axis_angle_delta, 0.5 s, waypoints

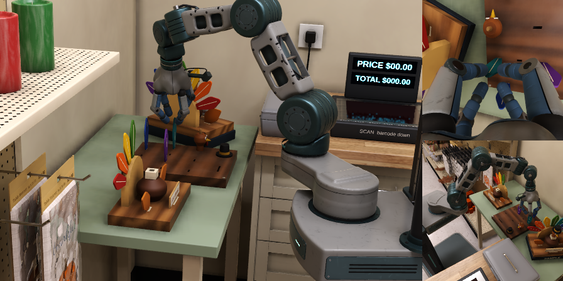R 433 -497 130, -6 -27 -96, 84 50 -19, 29, tips 0 -24 158, 24 0 158, 0 24 158, -24 0 158. Camera 461 1396 721, -7 -94 -33, -100 6 4

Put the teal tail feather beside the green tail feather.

position: -0.1 -0.9 -3.1; gripper: 0.8; thumb: 0.0 1.0 0.0; index: -0.9 0.0 0.0; middle: 0.0 -1.2 0.0; ring: 1.2 0.0 0.0
